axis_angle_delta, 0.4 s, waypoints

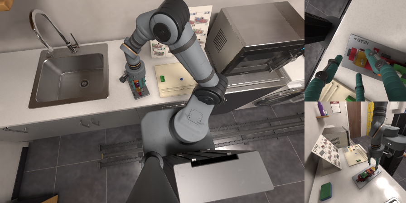R 368 183 69, -14 -3 -99, 26 96 -7, 64. Base. Camera -4 161 766, 36 -5 -93, -15 -99 0

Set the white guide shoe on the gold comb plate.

position: -0.1 -8.4 3.4; rotation: -0.02 -0.01 1.00 14.2; gripper: 6.1
